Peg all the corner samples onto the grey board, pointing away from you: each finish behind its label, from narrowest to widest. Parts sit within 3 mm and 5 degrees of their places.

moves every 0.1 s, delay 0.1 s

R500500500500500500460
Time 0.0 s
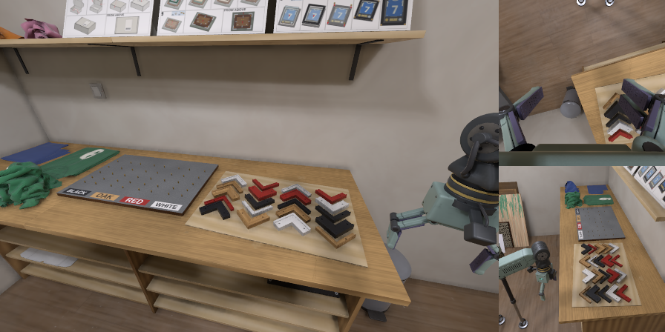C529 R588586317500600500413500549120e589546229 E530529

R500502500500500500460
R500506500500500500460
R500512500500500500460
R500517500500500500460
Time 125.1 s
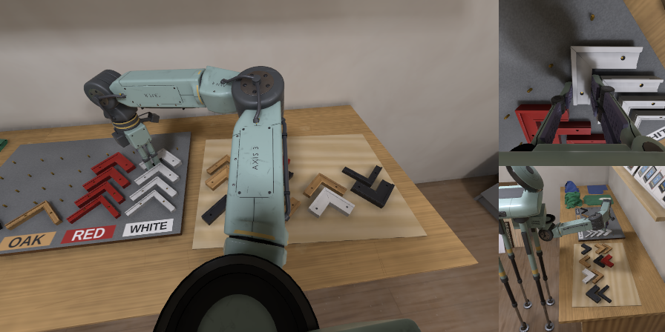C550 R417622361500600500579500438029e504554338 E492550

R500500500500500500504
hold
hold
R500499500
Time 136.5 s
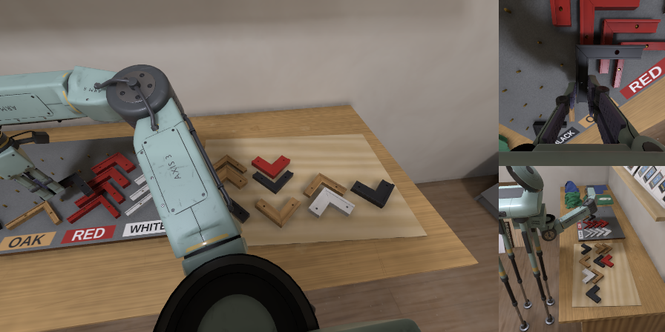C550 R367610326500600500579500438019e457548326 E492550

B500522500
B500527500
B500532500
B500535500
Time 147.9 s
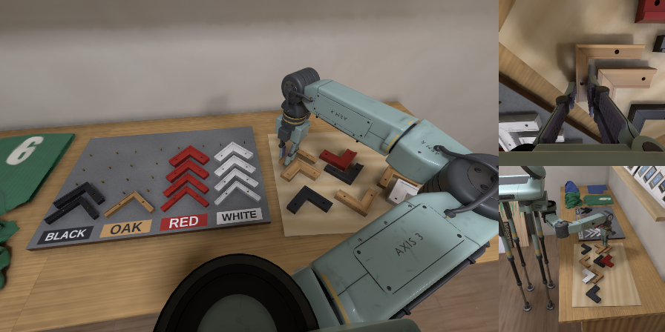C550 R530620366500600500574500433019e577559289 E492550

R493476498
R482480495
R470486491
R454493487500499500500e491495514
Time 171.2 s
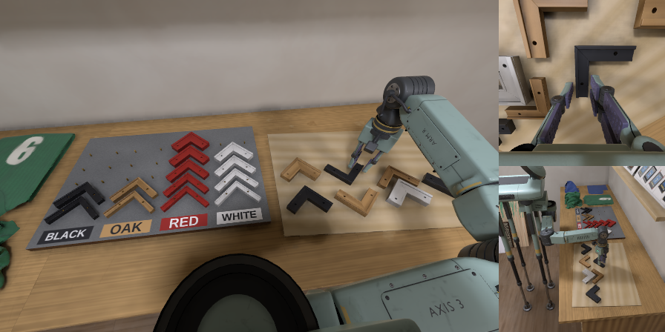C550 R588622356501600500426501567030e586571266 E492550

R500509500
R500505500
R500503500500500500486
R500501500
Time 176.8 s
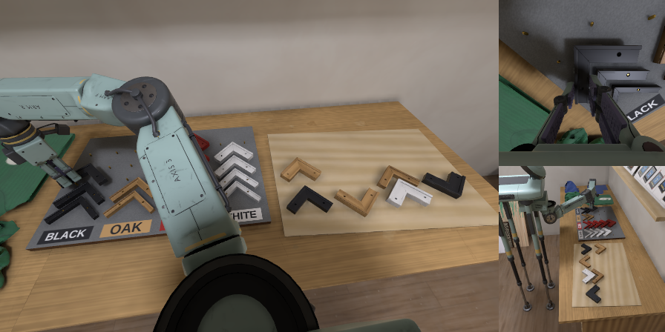C550 R367616340500600499578500438023e456554328 E492550

R501502500
R500501500
hold
hold
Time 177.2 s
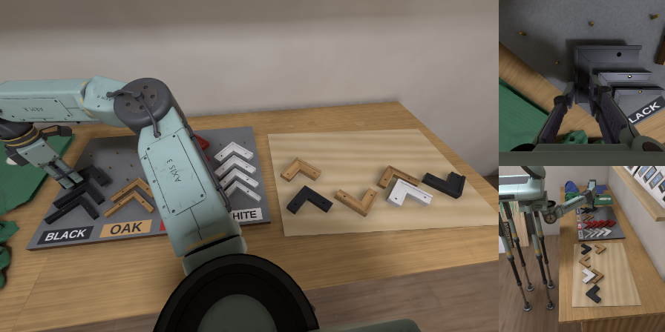C550 R367617340500600499579500438023e456555328 E492550

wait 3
R500501500
R500503500
R500505500
R500505500
R500505500
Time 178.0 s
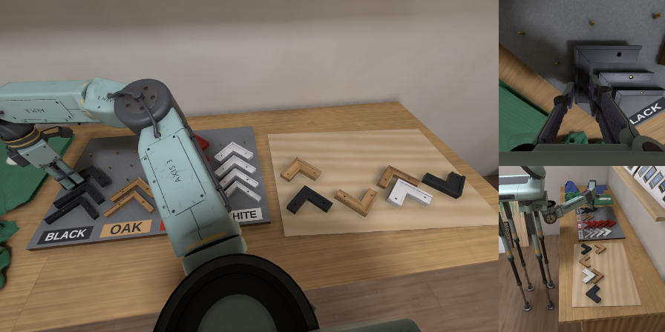C550 R367619340500600499579499438023e456555328 E492550

R500505500
R500505500
R500504500
hold
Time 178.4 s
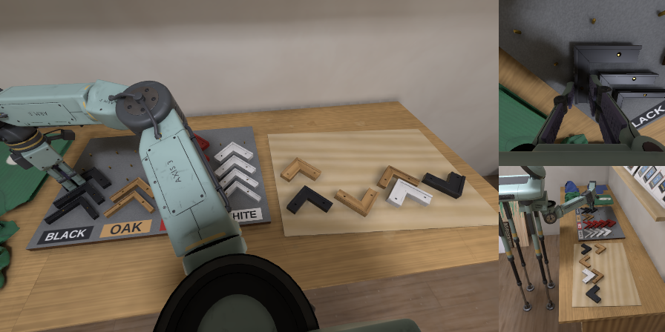C550 R367621340500600500579500438023e456556328 E492550

hold
R500502500
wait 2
R500502500500500501510
R500502500500500501504
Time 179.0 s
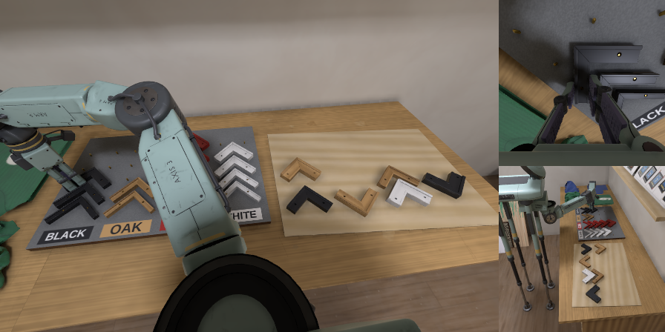C550 R367621340500600500579500438023e456556329 E492550

hold
hold
R500498500
R500495500
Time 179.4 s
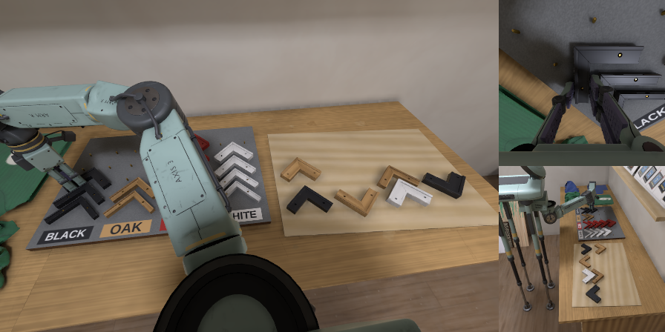C550 R367621340500600500579500438028e457556329 E492550

R500490500
R500486500
R502484500500500500508
R504483501
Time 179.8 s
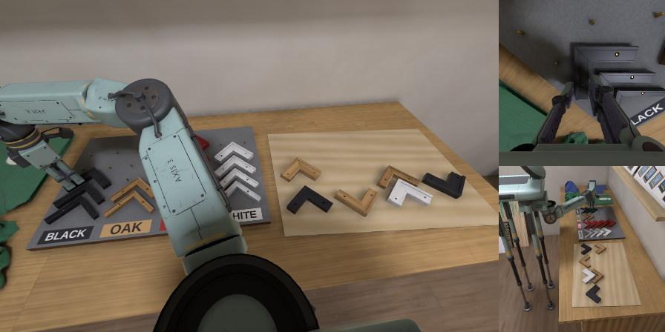C550 R367617340499600500579500438028e457554328 E492550

R512486502
R524489503500501500500
R539493504
R552496505
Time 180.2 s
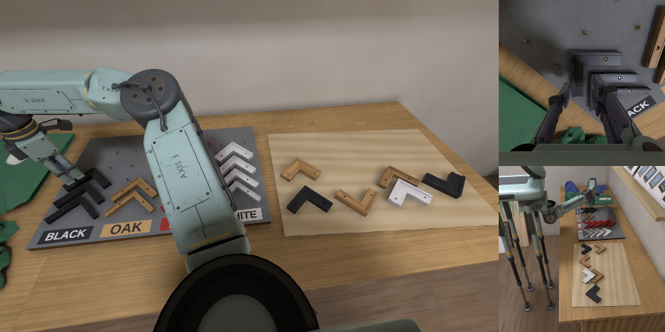C550 R374612341499600500578501438036e467549331 E492550

R561499505e560492514
R565501504499501499500e564504514
R567500503e566508510
R569500502e568503503
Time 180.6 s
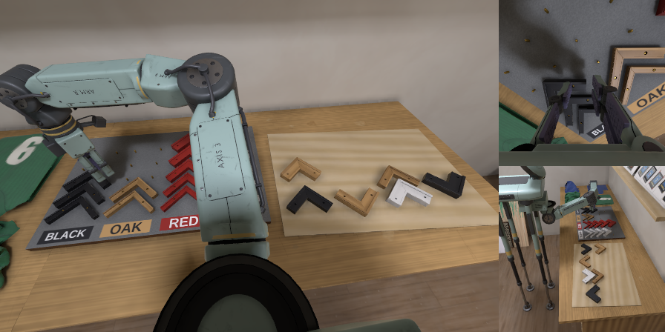C550 R399611342499600500578501437036e494549336 E492550

R568500501e566498496
R567500499499501499500e566497490
R568501498e565498485
R569500497e565500480
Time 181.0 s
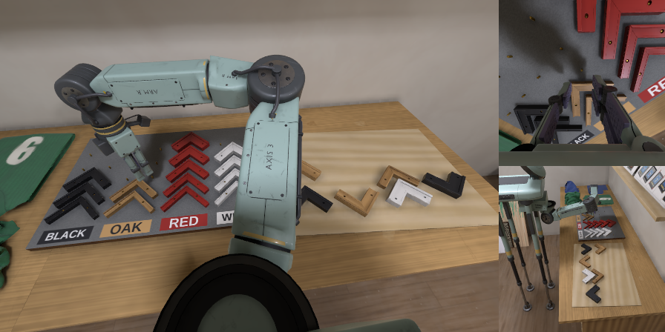C550 R427611342499600500577501436036e522548332 E492550

R568500495500501499500e563501475
R569500494
R568500493
R568500492499501500500
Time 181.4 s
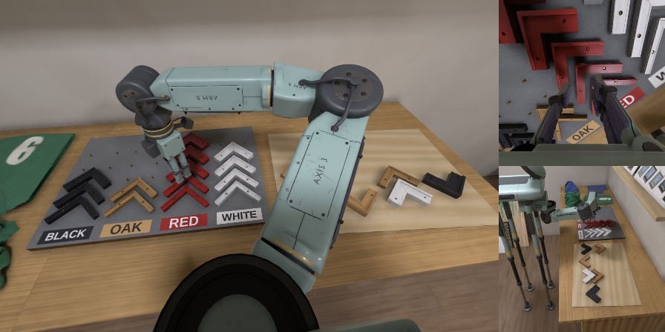C550 R455611340499600501576501435036e547548320 E492550

R569501490
R567500489e551513450
R567500489e546515446
R566500488499501499500e540508441
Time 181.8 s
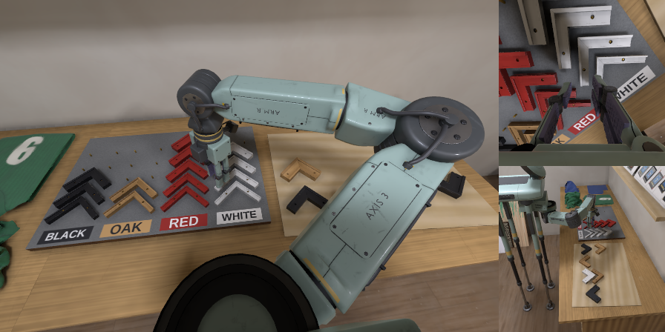C550 R483611336499600500576501435036e570553298 E492550

R567500487e535503434
R567500486e529508434
R565502485e524515435
R564504485500501499500e518518438
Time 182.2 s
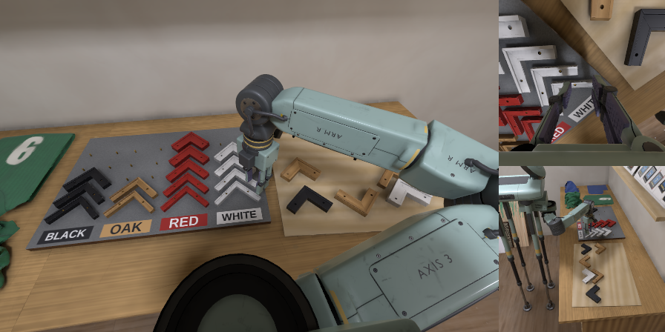C550 R511611330499600500575501434036e583557270 E492550

R553507486
R543510489
R529513493
R516513497
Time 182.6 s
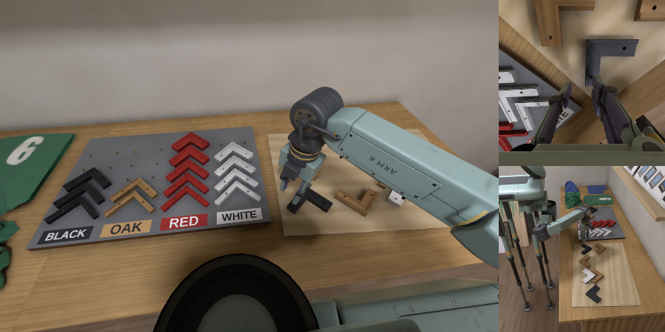C550 R531614325499600500574501433036e586564253 E492550

R507512499
R502509500
R500506500
R500503500
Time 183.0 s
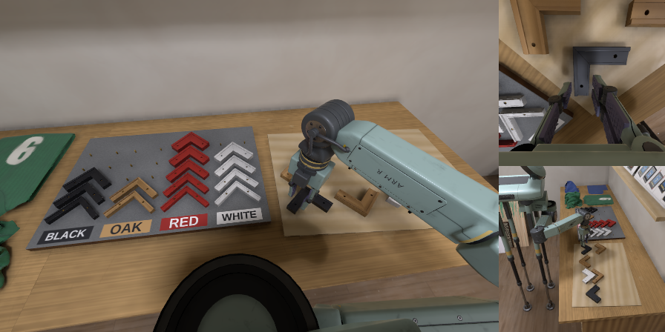C550 R534619324500600500575500433036e587566251 E492550

R500502500
hold
hold
hold
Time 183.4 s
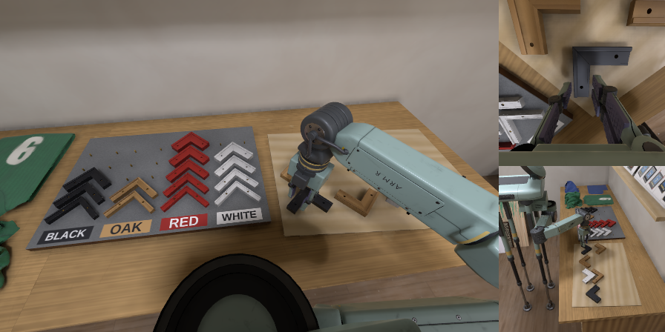C550 R534619324500600500574500433036e587566251 E492550

R500502500
R500505501
R500508501
R500510500
R500511500
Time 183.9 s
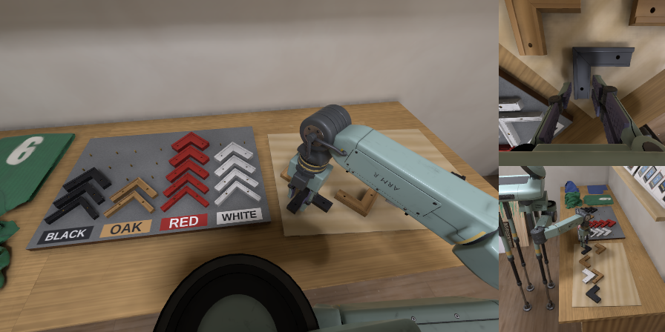C550 R534622325500600500574500433036e587567251 E492550

R500509500
R499505500
R500503500500501500486
hold
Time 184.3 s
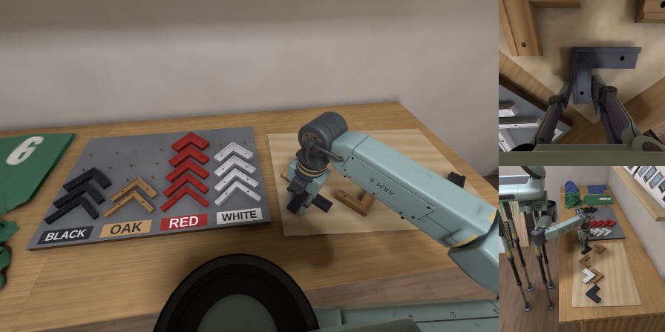C550 R534625325500600500574500433036e587569251 E492550

hold
hold
hold
hold
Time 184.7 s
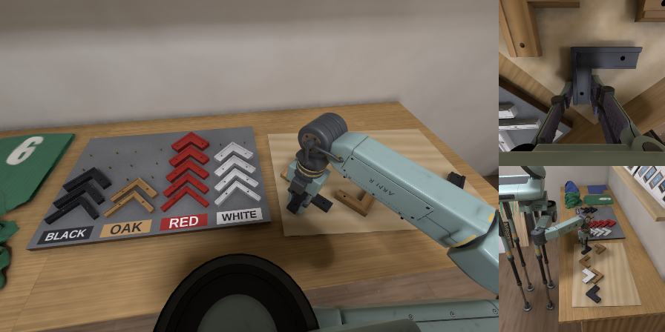C550 R534625325500600500574500433030e587569251 E492550

R500499500
R500495500
R500490500
R500483500500500500490
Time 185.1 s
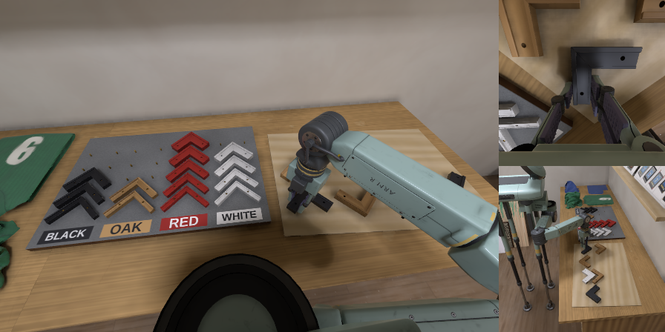C550 R534623325500600500574500433029e587568251 E492550

R499478500
R497475500
R493476502
R482480505
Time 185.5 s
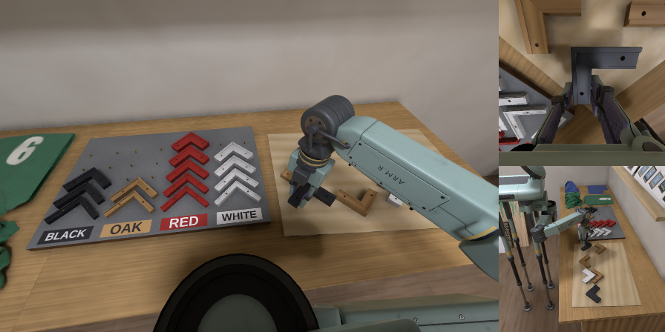C550 R533614325500600500574500433029e586562252 E492550

R470486509500499500500
R456494512e493489544
R444497515
R437500516
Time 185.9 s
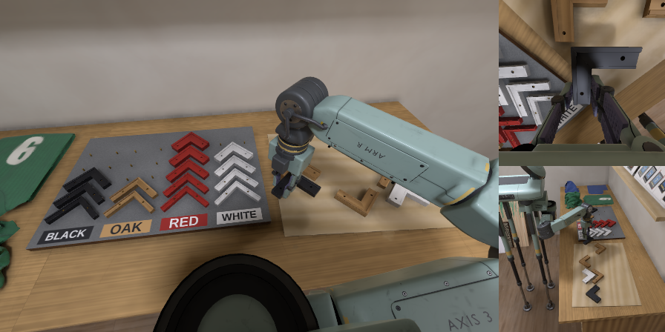C550 R516610330500600500575500433029e583556270 E492550

R435500516500499501500
R435500516
R434500516
R433500516e456489561
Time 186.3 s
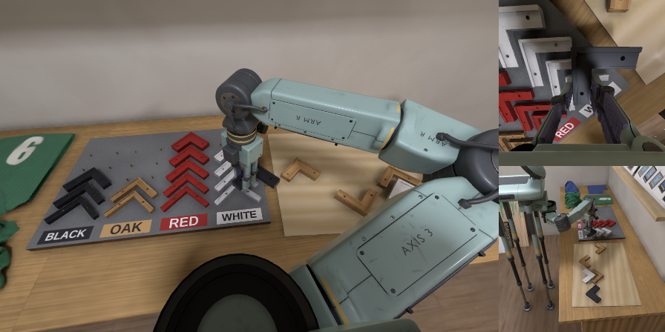C550 R489610336500600499575499434029e570549296 E492550

R432500516501499500500e450492558
R433500515e447495552
R432500515501499501500e445509551
R433500514e444513546
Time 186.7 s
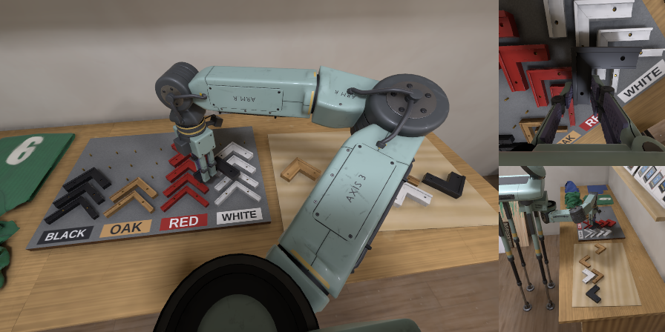C550 R461610342500600500576499435029e548548319 E492550

R432501514500499501500e439508539
R432501513e437501530
R433500512e437500524
R432500512501499501500e434502519
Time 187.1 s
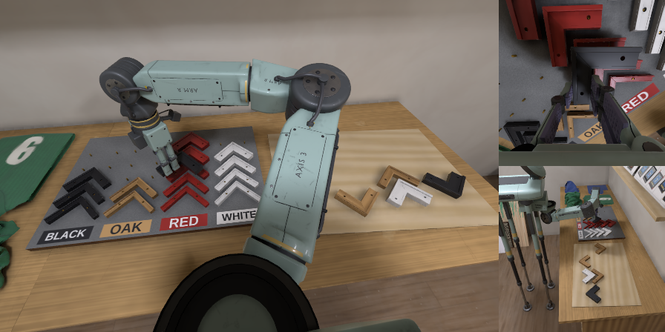C550 R432610348500600499577499436029e521550333 E492550

R434500512
R432500511
R432500510
R432501510501499500500
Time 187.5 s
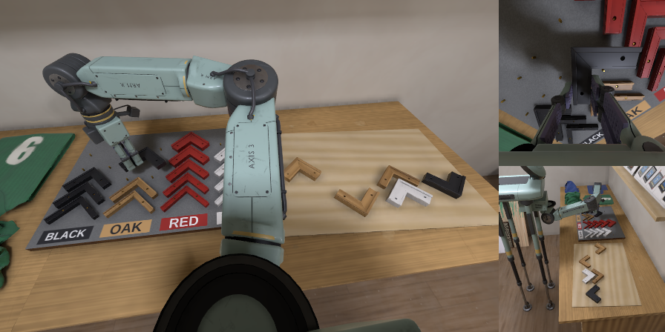C550 R404610352500600499577499436029e493551337 E492550

R433501510
R434502509501499501500
R440505507
R451509506
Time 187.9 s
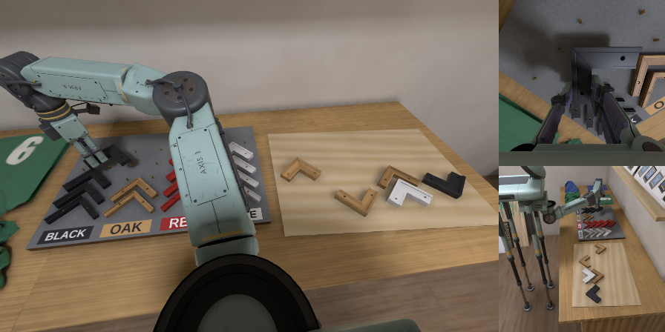C550 R377611354500600499578499437029e464555332 E492550

R463511505
R479512504
R490511503
R497510503
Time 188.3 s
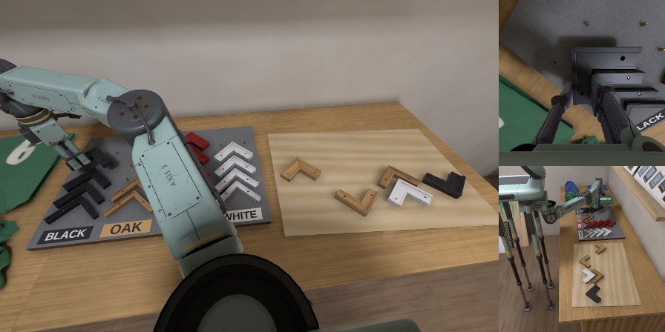C550 R366615355500600500578500437029e451560327 E492550

R500507502500499500500
R501504501
R501502501
hold
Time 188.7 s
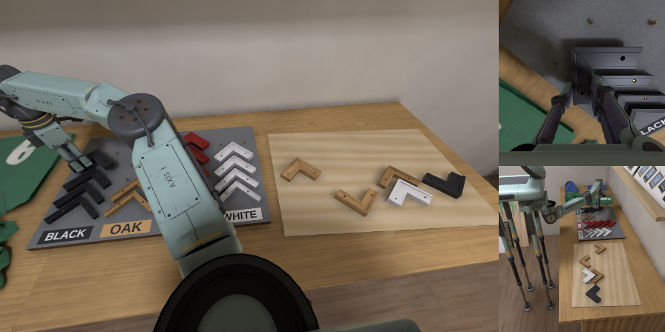C550 R366617356500600499579500438029e451561327 E492550

hold
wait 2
R500502500
R500504500
R500505500
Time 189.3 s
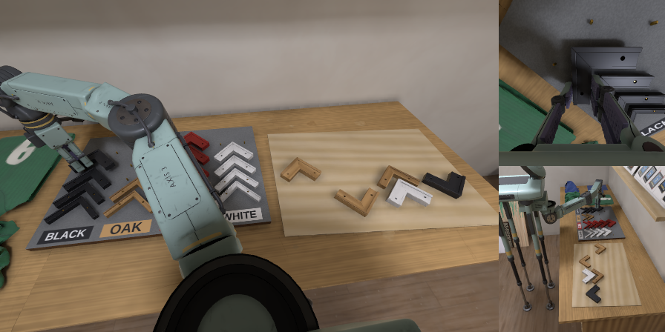C550 R366618356500600499579500438029e451561327 E492550

R500505500
R500505500
R500506500
R500506500
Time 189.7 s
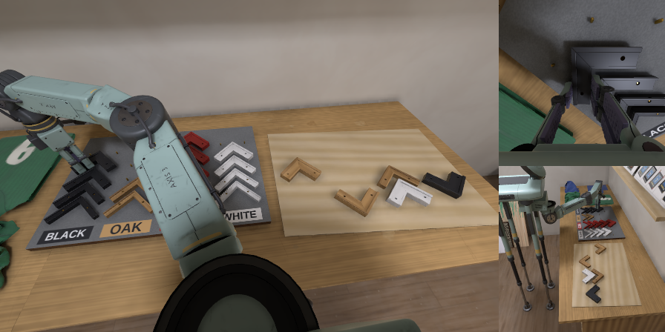C550 R366620356500600499578500438029e451562327 E492550

R500505500
R500504500
hold
R500502500
hold
